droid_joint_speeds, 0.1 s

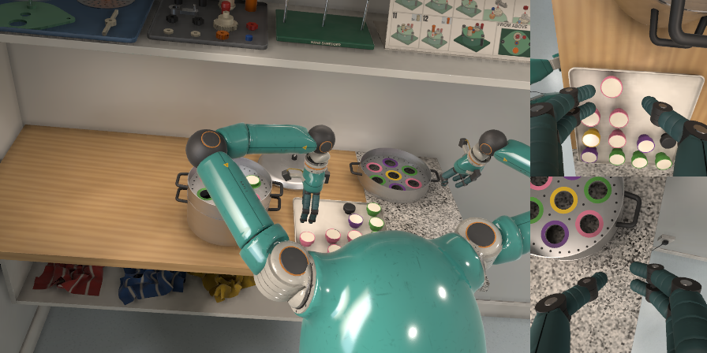R joints 130 120 -98 121 -88 69 -60, 463 -441 111, 41 -2 -91, -1 -100 2, 26, tips 0 -22 146, 12 21 147, -12 21 147. L joints 134 57 -84 117 -68 84 73, 400 57 118, 0 1 -100, 97 -25 0, 54, tips 0 36 145, 12 -35 146, -12 -35 147. Torso joints 388. Base. Camera -638 556 1097, 75 -26 -61, -26 -96 10

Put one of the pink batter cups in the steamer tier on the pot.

[-0.01, -0.01, -0.02, 0.00, -0.01, -0.02, 0.00, 0.79, 0.000, 0.000, 0.000, 0.000, 0.000, 0.000, 0.000, 0.000, 0.000, -0.24, -0.17, -0.19, 0.20, -0.36, -0.33, 0.20, 0.57, 0.000, 0.000, 0.000, 0.000, 0.000, 0.000, 0.000, 0.000, 0.000, 0.005, 0.000, 0.000, 0.00]
